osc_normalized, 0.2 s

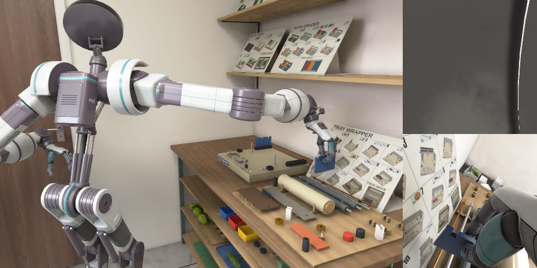R 276 -995 977, 3 -5 -100, -81 -59 0, 2, tips 21 45 153, 30 67 155, 6 69 154. L 154 340 845, -37 -28 -89, -25 95 -19, 93, tips 21 -1 153, 30 -115 154, 6 -115 154. Base. Camera -1045 -810 1397, 93 27 -24, 28 -96 -2

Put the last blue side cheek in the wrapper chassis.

[0.287, 0.165, 0.008, -0.004, -0.008, 0.000, 1.00, 0.000, 0.000, 0.000, 0.000, 0.000, 0.000, 0.000, 0.000, 0.000, 0.000, 0.000, 0.000, 0.000, 0.000, 0.000, -0.56, 0.000, 0.000, 0.000, 0.000, 0.000, 0.000, 0.000, 0.000, 0.000, 0.000, 0.000, 0.000]
